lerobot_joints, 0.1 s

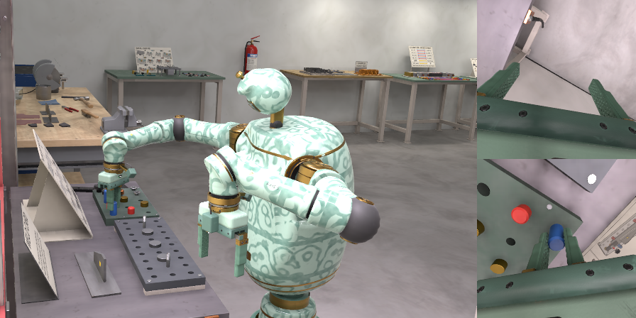R joints 95 69 -91 101 -125 103 -134, 481 -396 59, 0 -1 -100, 72 70 0, 23. L joints 113 81 -84 118 150 -134 107, 390 400 196, -1 0 -100, -34 94 0, 110. Torso joints 276. Base. Camera 819 1518 728, -37 -90 -25, -93 36 6
{"right_j1.pos": 95.2, "right_j2.pos": 68.9, "right_j3.pos": -90.8, "right_j4.pos": 100.7, "right_j5.pos": -125.2, "right_j6.pos": 102.9, "right_j7.pos": -134.4, "right_grip.pos": 21, "left_j1.pos": 112.7, "left_j2.pos": 81.4, "left_j3.pos": -84.4, "left_j4.pos": 117.7, "left_j5.pos": 150.0, "left_j6.pos": -133.6, "left_j7.pos": 107.3, "left_grip.pos": 100, "t1.pos": 276.4, "forward.pos": 0.0, "left.pos": 0.0, "turn_left.pos": 0.0}

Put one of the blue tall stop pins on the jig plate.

{"right_j1.pos": 96.0, "right_j2.pos": 68.9, "right_j3.pos": -90.7, "right_j4.pos": 100.8, "right_j5.pos": -125.2, "right_j6.pos": 103.8, "right_j7.pos": -134.8, "right_grip.pos": 0, "left_j1.pos": 112.7, "left_j2.pos": 81.5, "left_j3.pos": -84.4, "left_j4.pos": 117.8, "left_j5.pos": 150.0, "left_j6.pos": -133.7, "left_j7.pos": 107.3, "left_grip.pos": 100, "t1.pos": 276.4, "forward.pos": 0.0, "left.pos": 0.0, "turn_left.pos": 0.0}
